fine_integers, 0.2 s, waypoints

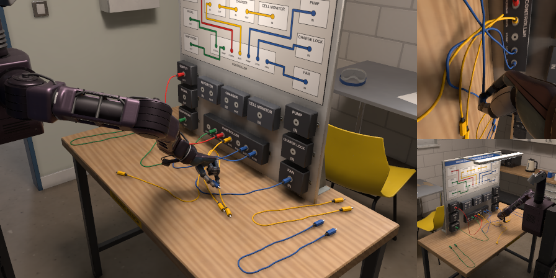R 546 -304 857, 9 -64 -76, 99 16 -3, 0, tips 13 32 104, 13 52 106, 6 38 52, -9 35 47, -18 35 43. Base. Camera -135 -1165 1568, 54 71 -45, 80 -61 0
54641,-30413,85746,16374,19546,-6331,45,1255,3219,10419,1349,5244,10559,569,3805,5235,-857,3489,4715,-1820,3481,4307,0,0,0

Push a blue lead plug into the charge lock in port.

54296,-30661,90873,15232,20869,-7345,22,1661,5534,9312,1660,2888,9552,569,3807,5227,-887,3425,4774,-1787,3481,4305,20,3,3
